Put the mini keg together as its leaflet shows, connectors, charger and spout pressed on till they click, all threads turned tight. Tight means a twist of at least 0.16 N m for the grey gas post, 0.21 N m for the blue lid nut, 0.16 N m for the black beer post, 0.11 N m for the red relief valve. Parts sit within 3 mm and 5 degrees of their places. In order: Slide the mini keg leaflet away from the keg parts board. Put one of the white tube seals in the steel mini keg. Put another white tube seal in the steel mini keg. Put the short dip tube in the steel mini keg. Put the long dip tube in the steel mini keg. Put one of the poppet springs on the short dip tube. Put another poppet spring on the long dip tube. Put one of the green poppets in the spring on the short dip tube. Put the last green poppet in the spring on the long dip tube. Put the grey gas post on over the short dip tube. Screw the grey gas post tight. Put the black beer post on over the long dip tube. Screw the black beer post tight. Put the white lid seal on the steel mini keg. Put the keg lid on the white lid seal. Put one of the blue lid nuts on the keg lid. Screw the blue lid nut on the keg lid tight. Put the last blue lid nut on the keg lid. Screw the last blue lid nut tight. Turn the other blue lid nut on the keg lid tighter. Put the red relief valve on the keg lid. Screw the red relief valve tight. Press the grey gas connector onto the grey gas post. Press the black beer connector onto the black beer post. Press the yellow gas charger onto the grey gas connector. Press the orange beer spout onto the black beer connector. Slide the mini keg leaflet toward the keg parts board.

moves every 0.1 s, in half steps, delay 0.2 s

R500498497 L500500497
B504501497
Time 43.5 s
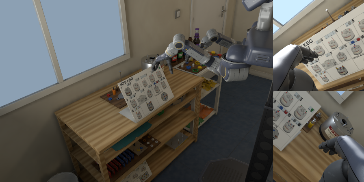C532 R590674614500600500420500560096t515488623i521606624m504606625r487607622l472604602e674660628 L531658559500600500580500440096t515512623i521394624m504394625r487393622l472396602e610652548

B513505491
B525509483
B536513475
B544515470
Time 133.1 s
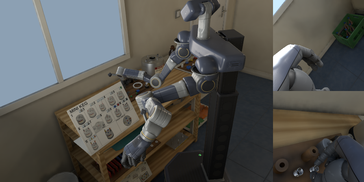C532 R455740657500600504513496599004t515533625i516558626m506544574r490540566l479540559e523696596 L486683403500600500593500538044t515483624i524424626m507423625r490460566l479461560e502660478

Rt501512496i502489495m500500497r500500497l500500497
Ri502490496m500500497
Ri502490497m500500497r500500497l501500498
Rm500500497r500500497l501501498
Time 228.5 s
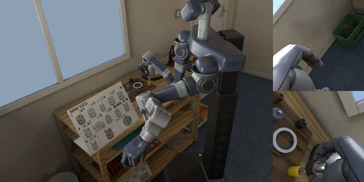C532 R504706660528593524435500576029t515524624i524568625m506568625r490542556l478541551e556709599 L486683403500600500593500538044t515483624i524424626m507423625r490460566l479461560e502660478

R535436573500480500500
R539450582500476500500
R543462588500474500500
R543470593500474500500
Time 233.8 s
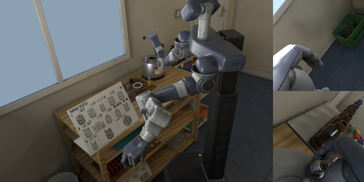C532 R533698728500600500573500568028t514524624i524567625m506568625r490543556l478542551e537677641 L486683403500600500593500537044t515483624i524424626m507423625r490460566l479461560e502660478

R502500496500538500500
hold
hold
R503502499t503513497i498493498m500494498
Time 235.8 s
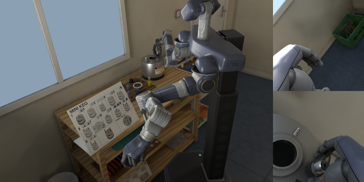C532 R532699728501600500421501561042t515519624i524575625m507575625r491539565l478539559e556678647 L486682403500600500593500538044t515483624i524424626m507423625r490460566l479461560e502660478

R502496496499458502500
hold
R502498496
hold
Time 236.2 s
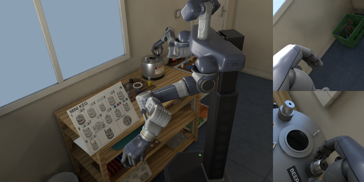C532 R533699728500600500402500519042t515519624i524575625m507575625r490540566l478539559e560668653 L486682403500600500593500538044t515483624i524424626m507423625r490460566l479461560e502660478

hold
Rt500502500i500497500m500498500
R503498499500504500500t500504500i500495500m500495500
Rt500504500i500495500
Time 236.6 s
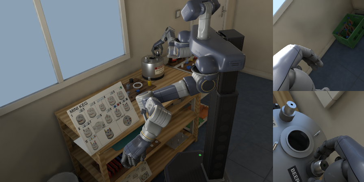C532 R533699728500600500402500519041t515519624i524574625m507575625r490540566l478539559e560668653 L486682403500600500593500538044t515483624i524424626m507423625r490460566l479461560e502660478

R501498498500504500500t500504500i500495500m500495500
R501498498500506500500t500503500i500495500m500495500
Rt500499500i500495500m500495500
R503500497500504500500i500500499m500498500
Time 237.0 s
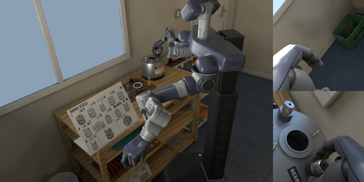C532 R533699728500600500403500523032t515522624i524569626m507569625r490540566l478539559e559669653 L486682403500600500593500538044t515483624i524424626m507423625r490460566l479461560e502660478

R503500497500512500500t501507499i499497499
R503498497500542500500t502514497i499494498m499495498r500500497l501500498
R503498499500576500500t502515497i499492498m499494497
R503498499500596500500t502514497i499492498m499493497r500500497l501501497
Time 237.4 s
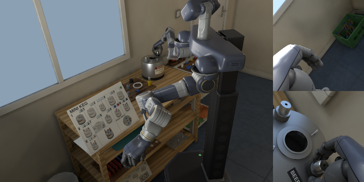C532 R532699728500600500407500538030t514523624i524568625m506568625r490540565l478539559e558673650 L486682403500600500593500538044t515483624i524424626m507423625r490460566l479461560e502660478

R501498498500606500500t502515497i499491498r500500497
R501498498500608500500m500493498l501500498
R501498498500608500500r500500497l500500498
R501498498500610500500l500500498
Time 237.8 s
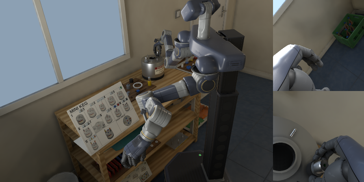C532 R533699728500600499469500595028t514524624i524567625m506567625r490540561l479540555e551686639 L486682403500600500593500538044t515483624i524424626m507423625r490460566l479461560e502660478

R501498498501610498500i498491498r500501497l500500498
R501498498501610498500
R501498498498610499500r500501498l500501498
R501498498498604499500
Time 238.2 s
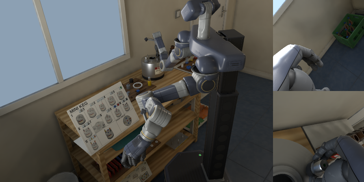C532 R533699728499600500549500587028t514524624i524567625m506567625r490541558l478540553e542685637 L486683403500600500593500537044t515483624i524424626m507423625r490460566l479461560e502660478

R501498498498596499500
R501496498499578497500t503516496r500501499l500501499
R501496498499542497500
hold
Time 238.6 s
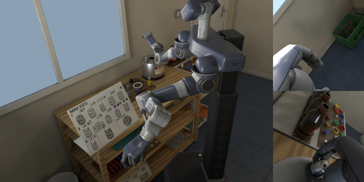C532 R533699728500600500590500544028t513524624i524567625m506567625r490541557l478541552e534669644 L486682403500600500593500537044t515483624i524424626m507423625r490460566l479461560e502660478

R502496496499502502500r500502499
hold
hold
R501496498500498500500t502509498i499494498m500496498
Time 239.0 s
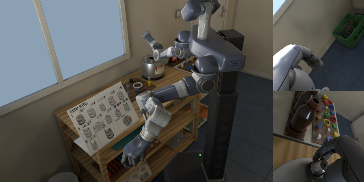C532 R533699728500600500592500539028t513524624i524567625m506567625r490543556l478542551e534668645 L486682403500600500593500538044t515483624i524424626m507423625r490460566l479461560e502660478

R501498498500496500500t500502500i500499500m500499500r500499500
R501498498500492500500t500499500i500501500m500501500
R501498498500486500500t500498500i500502500m500502500
R501498498500456500500t500497500i500503500m500504500
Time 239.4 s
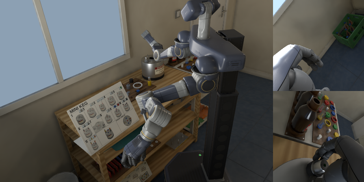C532 R533699728500600501591500542031t513523624i524568626m506568626r490543556l478542551e534669644 L486682403500600500593500538044t515483624i524424626m507423625r490460566l479461560e502660478

R501498498499422502500t500495500i500506500m500506500r500500502l500499501
R503500497500402500500t501497500m500505500r500499504l500500503e538574465
R505498498500394500500l500499504
R503498497500390500500t501500500r500498506l501497504
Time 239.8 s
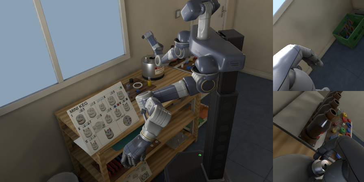C532 R532699728500600500559500581041t513519624i524574626m506574626r490542558l478541552e539681638 L486682403500600500593500538044t515483624i524424626m507423625r490460566l479461560e502660478

R503498497500390500500t501500500r500500504l501498504
R503500499500390500500r499500504l501499503
R503498499499390502500r500500502
R503498499499390502500r500500502l500500502
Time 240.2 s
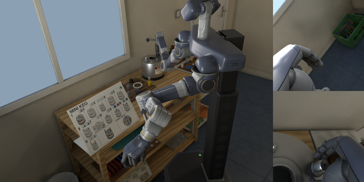C532 R532699727501600500480500598042t515519624i524575626m506576626r490541563l479539557e548687637 L486682403500600500593500538044t515483624i524424626m507423625r490460566l479461560e502660478

R503498499501390503500r500500502
R503498499499394502500
R503498499499402502500r500499501
R503496497499422502500
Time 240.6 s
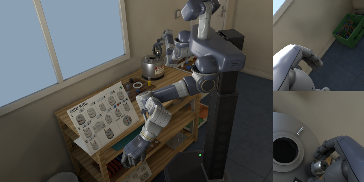C532 R532699728501600500415501553042t515519624i524575626m506576626r490541566l478539559e556678647 L486682403500600500593500538044t515483624i524424626m507423625r490460566l479461560e502660478

R504496495499458502500
hold
hold
R501498498
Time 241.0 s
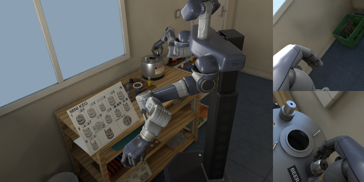C532 R533699728500600500402500519042t515519624i524575626m506576626r490540566l478539559e560667653 L486682403500600500593500538044t515483624i524424626m507423625r490460566l479461560e502660478

Rt500504500i500494500m501495500
R501498498500502500500
R501498498500504500500t500504500i500494500m500495500
R501498498500506500500t500504500i500494500m500494500
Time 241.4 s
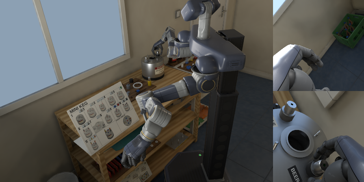C532 R533699728500600500402500520034t515522624i524570626m507571626r490540566l478539559e559668653 L486682403500600500593500538044t515483624i524424626m507423625r490460566l479461560e502660478

Rt500499500i500494500m500494500
R503498499500504500500i500499500m500494500
R503500499500506500500t501504499i499497499m500499499
R503500497t501512498i499494498m500497498r500501498l501500498
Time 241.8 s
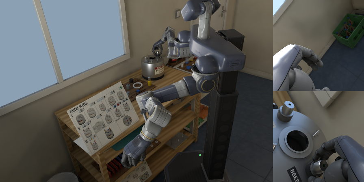C532 R532699728500600500403500523032t514521624i524567626m507567626r490540566l478539559e559668653 L486682403500600500593500538044t515483624i524424626m507423625r490460566l479461560e502660478

R503498497500518500500t502515497i499493498m500496497r500500497
R503498499500554500500t502513498r500500497l501500497
R503498499500584500500i499493498m499494498r500500497
R502498496500600500500t502513497i499492498r500500497l501500498
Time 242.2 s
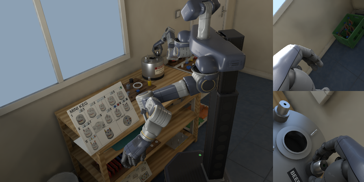C532 R532699728500600500413500550029t514523624i524567626m507567625r490540563l479539557e557674649 L486682403500600500593500538044t515483624i524424626m507423625r490460566l479461560e502660478

R502498496500606500500t502515497i498491498r500500497l501500498
R501498498500608500500t503516497i498490498m500492498r500500497l500500498
R501498498500610500500t504517496i498490497m500492497l500500498
R501498498500610500500r500501497l500500498
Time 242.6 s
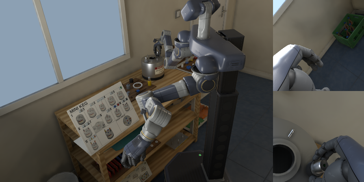C532 R533699728500600500465500594029t514524624i524567626m506567625r490540560l479539555e550686638 L486682403500600500593500538044t515483624i524424626m507423625r490460566l479461560e502660478

R501498498500610500500l500501498
R499498497501610498500
R499498497499608497500r499501499l500501499
R498498499498602499500
